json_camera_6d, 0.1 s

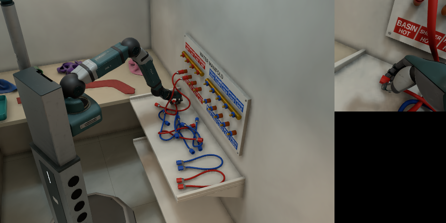R 45 -60 2183, -2 49 87, 96 -24 15, 17, tips 15 29 126, 22 62 127, 4 61 126. Base. Camera 2046, 0 -81 -59
{"arm": {"position": [0.045, -0.060, 2.183], "rotation": [-0.284, -0.836, 0.470, 0.959, -0.239, 0.155], "gripper": 0.017, "thumb": [0.015, 0.029, 0.126], "index": [0.022, 0.062, 0.127], "middle": [0.004, 0.061, 0.126]}, "base": [0.000, 0.000, 0.000]}

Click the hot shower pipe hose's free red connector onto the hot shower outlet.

{"arm": {"position": [0.044, -0.059, 2.184], "rotation": [-0.282, -0.835, 0.472, 0.959, -0.237, 0.153], "gripper": 0.001, "thumb": [0.015, 0.056, 0.119], "index": [0.021, 0.049, 0.124], "middle": [0.004, 0.047, 0.123]}, "base": [0.000, 0.000, 0.000]}
